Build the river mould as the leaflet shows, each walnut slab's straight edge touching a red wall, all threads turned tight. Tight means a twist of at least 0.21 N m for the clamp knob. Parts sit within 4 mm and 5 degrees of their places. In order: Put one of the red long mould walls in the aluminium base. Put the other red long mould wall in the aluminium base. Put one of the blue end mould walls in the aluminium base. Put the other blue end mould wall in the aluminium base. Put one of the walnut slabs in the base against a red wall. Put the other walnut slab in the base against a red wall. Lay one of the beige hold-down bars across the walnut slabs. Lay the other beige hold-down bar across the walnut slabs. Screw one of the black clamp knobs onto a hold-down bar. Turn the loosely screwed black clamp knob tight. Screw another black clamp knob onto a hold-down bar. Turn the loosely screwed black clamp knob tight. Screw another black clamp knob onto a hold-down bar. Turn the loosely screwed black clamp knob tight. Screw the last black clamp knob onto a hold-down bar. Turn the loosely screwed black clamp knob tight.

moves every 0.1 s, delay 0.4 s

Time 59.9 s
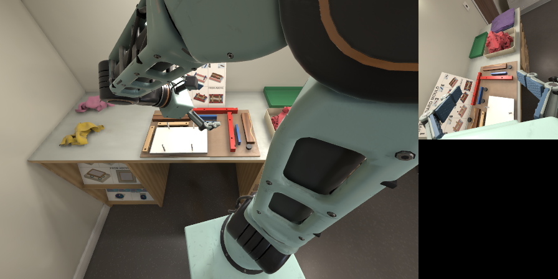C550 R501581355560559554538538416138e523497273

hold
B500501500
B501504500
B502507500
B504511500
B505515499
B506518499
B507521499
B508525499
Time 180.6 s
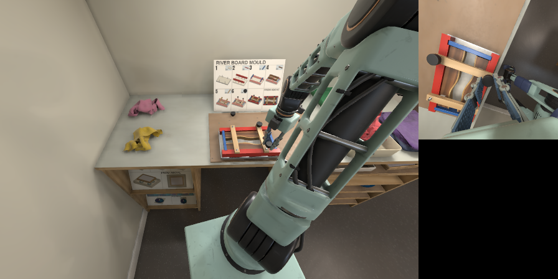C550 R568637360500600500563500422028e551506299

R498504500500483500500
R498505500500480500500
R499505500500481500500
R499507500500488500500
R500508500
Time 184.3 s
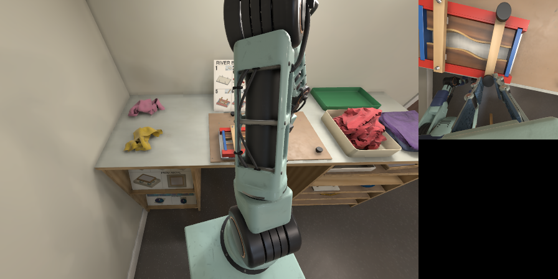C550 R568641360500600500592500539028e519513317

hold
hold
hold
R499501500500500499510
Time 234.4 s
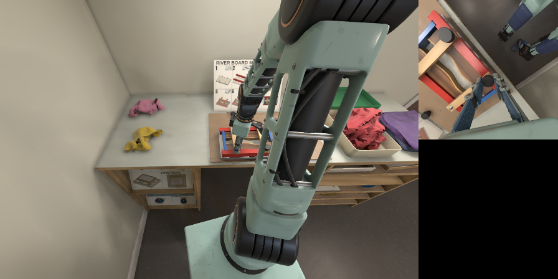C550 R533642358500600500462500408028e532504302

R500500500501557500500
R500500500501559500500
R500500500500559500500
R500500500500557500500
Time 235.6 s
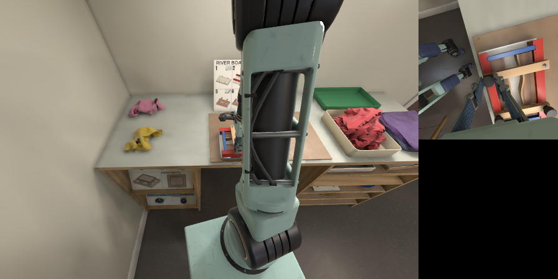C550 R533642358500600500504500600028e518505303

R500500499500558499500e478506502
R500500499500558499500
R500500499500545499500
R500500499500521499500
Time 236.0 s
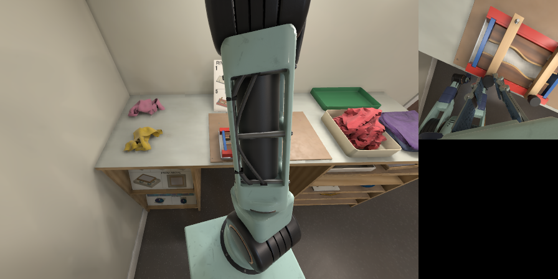C550 R533642358499600500580501560028e512507304

hold
hold
R500500499500499500510
R500500499500499500509
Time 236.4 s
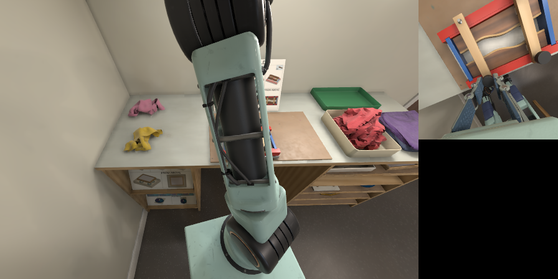C550 R533642358499600500598500482028e504509305

hold
hold
hold
hold
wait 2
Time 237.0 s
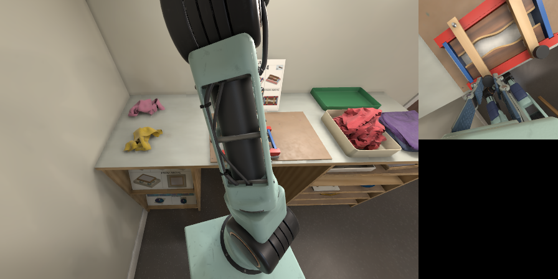C550 R533642358500600500597501478028e503509305

R500500501500496500507
R500500501500475499500
R500500500500453499500
R500500499500444500500
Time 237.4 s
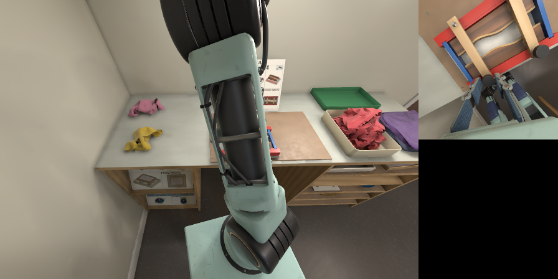C550 R533642358500600500598500478037e503509305

R501500500500442500500
R500500500499441500500
R500500501499441500500
R500500501500442500500
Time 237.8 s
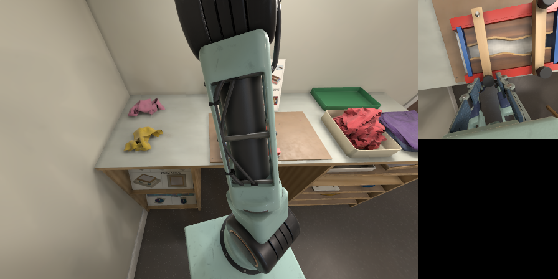C550 R533642358500600500597500526044e506508304

R500499500500442501500
R500500499500442500500
R500500500500442500500
R500500500499442500500
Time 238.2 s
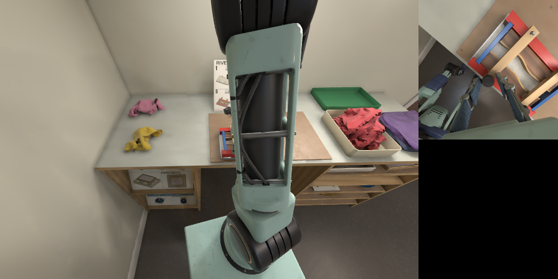C550 R533642358501600500539500592044e514506304

R500500500499442500500
R500500500500441500500
R500500500500441500500
R500500500500441500500
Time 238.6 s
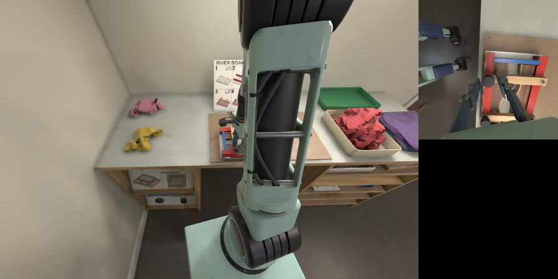C550 R533642358500600500453500588044e520505303

R500500500500441500500
R500500500499441500500
R500500500499441500500
R500500500500442500500
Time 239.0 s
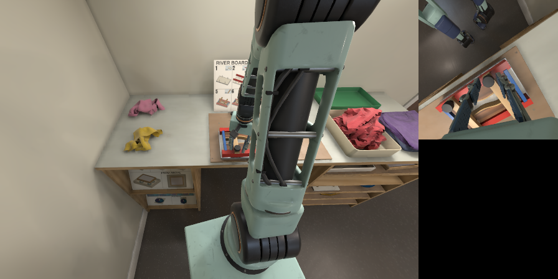C550 R533642358500600500402500519044e525504303

R500500500500442500500
R500500500500442500500
R500500500500446500475
R500500500500468500500
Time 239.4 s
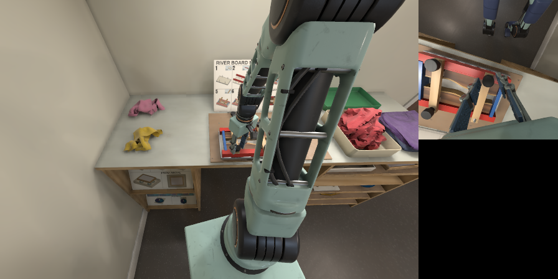C550 R533642358500600500425500434044e530504302

R500500500500495500500
R500500500500525500500
R500500500500548500500
R500500500500557500500
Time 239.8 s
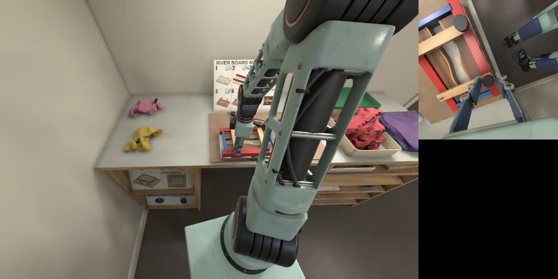C550 R533642358500600500490500400042e534504302

R500500500500558500500
R500500500500558500500
R500500500500558500500
R500500500500558500500
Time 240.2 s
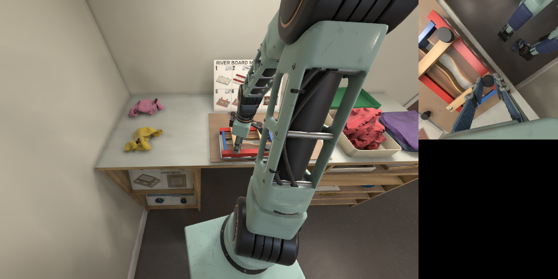C550 R533642358500600500461500408028e533504302

R500500500501558500500
R500500500501559500500
R500500500500558500500
R500500500500558500500
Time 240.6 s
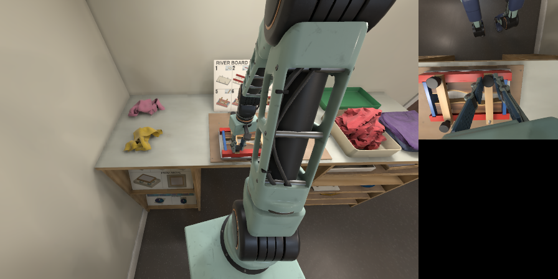C550 R533642358500600500404500472028e528504303

R500500500500558500500
R500500500500559500500
R500500500501559500500
R500500500501558500500
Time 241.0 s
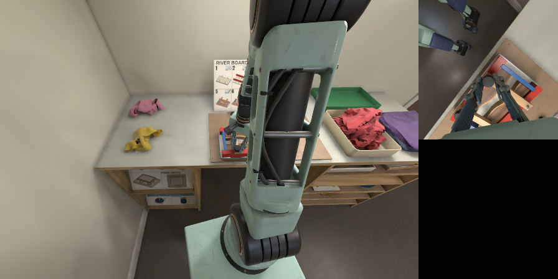C550 R533642358500600500425500566028e524505303

R500500500501558500500
R500500500501558500500
R500500500501559500500
R500500500500559499500
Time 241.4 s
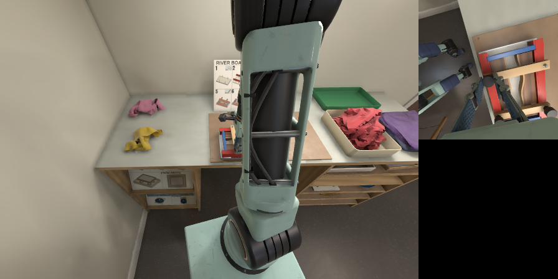C550 R533642358500600500504500600028e518505303

R500500500500558499500
R500500499500557499500
R500500499500554499500
R500500500500533499500
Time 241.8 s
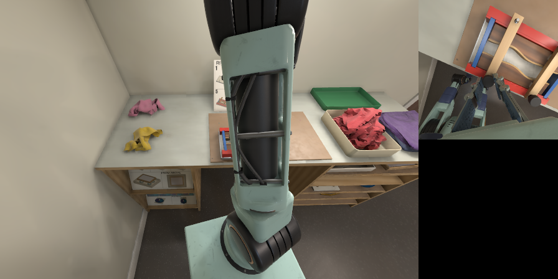C550 R533642358499600500581501559028e512507304

R500500500500512499500
hold
hold
R500500500500501500516
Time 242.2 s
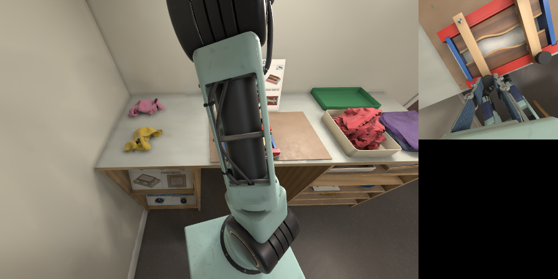C550 R533642358500600500599500483028e505509305

hold
hold
hold
R500498500
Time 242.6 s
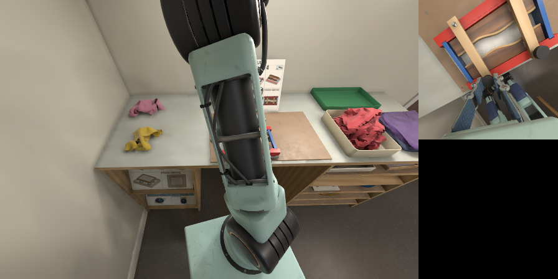C550 R533642358500600500598500478028e503509305

R500489499
R500478500500499500500
R501467505500494500500
R501462512500487500500
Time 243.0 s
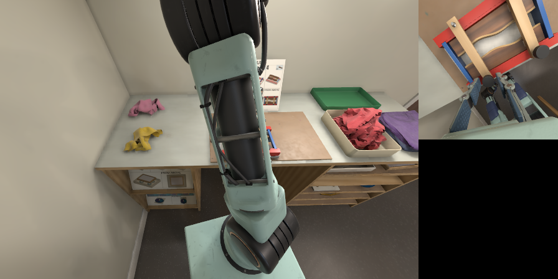C550 R533642358500600500597500478044e503509305

R501468525500474500500
R502479538499460500500
R502492547499451500500
R502500550500447500500
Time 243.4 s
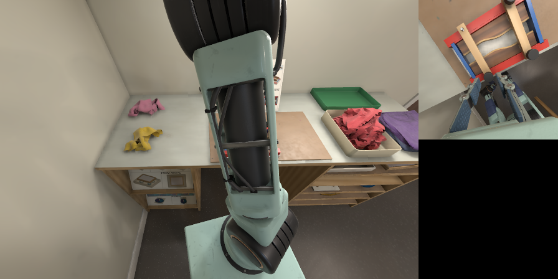C550 R533631360500600500599500484044e505506299

R502503550500446500500
R503504551501446500500
R502505551501446501500
R502504551501446501500
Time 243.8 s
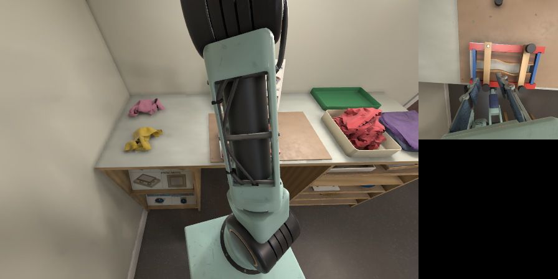C550 R534623377500600499589500545044e508508304

R502504551501446500500
R502505551501446500500
R502506550501446500500
R503508548501449501500
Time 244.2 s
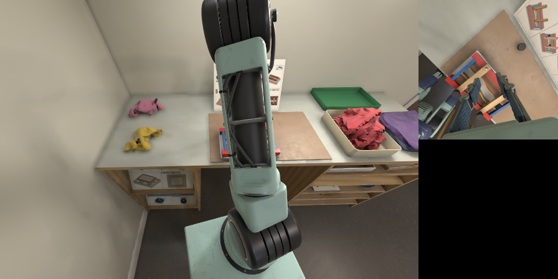C550 R534625399500600499527501596044e512517321

R502515542501455501500
R502523534501464500500
R500528523501476500500
R500530513501486500500
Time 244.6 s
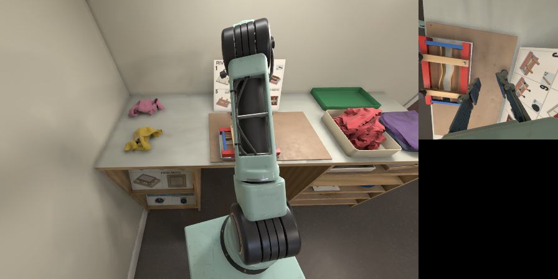C550 R535627421500600499447501585044e520531337

R500529507502494500500
R500527503
R500523502501500500500
R500520502
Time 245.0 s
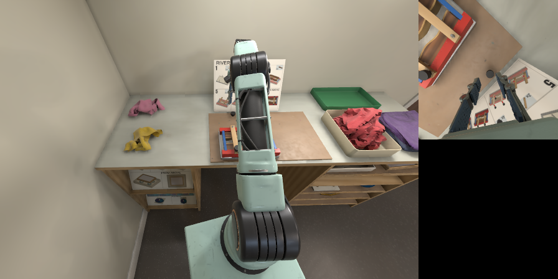C550 R535637434500600499414501551044e526549348

R500511501
hold
hold
hold
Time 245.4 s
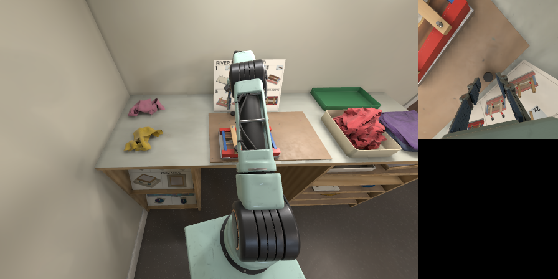C550 R536647435500600500412500548044e527555351

hold
R501506501
R502511501
R503513501
R502511501
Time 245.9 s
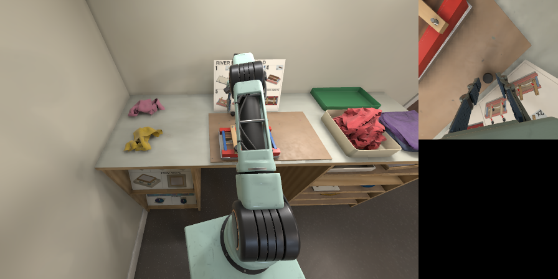C550 R536650436500600500413500548044e527556351

R501509501
R500507501
hold
R500501500499500500500
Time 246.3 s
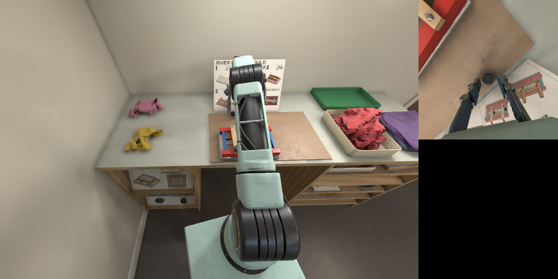C550 R536653436500600500413500548044e527558352

R500500500499500500475
hold
hold
hold
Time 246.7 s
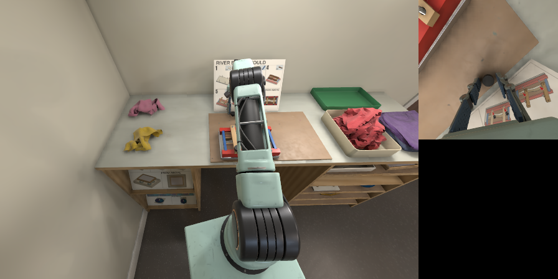C550 R537657436500600500413500548044e527560353

hold
hold
hold
hold
